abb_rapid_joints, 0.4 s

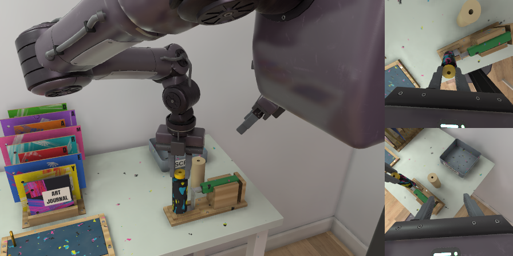R joints 39 62 -76 118 -29 -32 76, 439 -133 1016, 44 35 -83, 61 -79 0, 64. L joints 57 27 -88 89 -74 -29 111, 408 82 942, 0 0 -100, -59 -81 0, 27. Torso joints 945. Base. Camera -221 408 1458, 76 -43 -48, -48 -88 3
T_ROB_R: MoveAbsJ [39.4,62.4,-75.7,117.9,-29.1,-32.0,75.9], vmax, fine, tool0;
T_ROB_R: g_MoveTo 64.1;
T_ROB_L: MoveAbsJ [56.9,27.0,-88.4,88.7,-74.5,-29.1,111.0], vmax, fine, tool0;
T_ROB_L: g_MoveTo 26.8;
Set_torso [944.7];
Set_base [0.0,0.0,0.0];

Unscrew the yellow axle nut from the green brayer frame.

T_ROB_L: MoveAbsJ [56.1,27.4,-87.3,88.8,-74.6,-29.4,151.6], vmax, fine, tool0;
T_ROB_L: g_MoveTo 37.7;
Set_base [0.1,0.0,0.0];
